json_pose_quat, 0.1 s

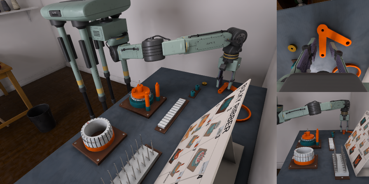R 821 128 31, 0 0 -100, 99 -15 0, 38. Base. Camera 942 -689 516, -55 62 -55, 79 60 -11
{"arm": {"position": [0.821, 0.128, 0.031], "rotation": [0.001, 0.757, 0.653, -0.002], "gripper": 0.038}, "base": [0.000, 0.000, 0.000]}

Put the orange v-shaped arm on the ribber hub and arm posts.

{"arm": {"position": [0.821, 0.128, 0.023]}}
